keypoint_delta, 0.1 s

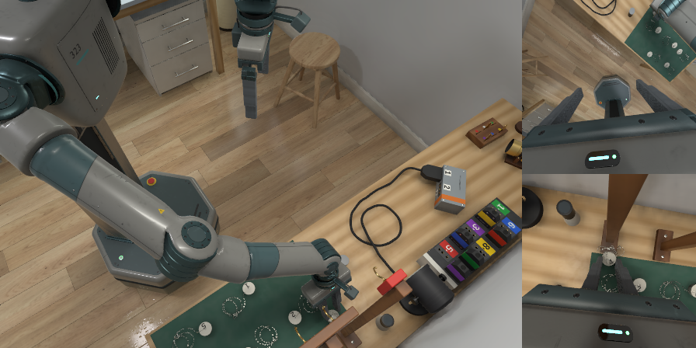R 193 1082 202, 20 93 -29, -82 0 -57, 30. L -11 599 585, 0 100 0, -19 0 -98, 128. Camera 1849, 0 86 52, 100 1 0

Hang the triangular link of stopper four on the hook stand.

R490502477488499488514500506 L499500500501500500501500500
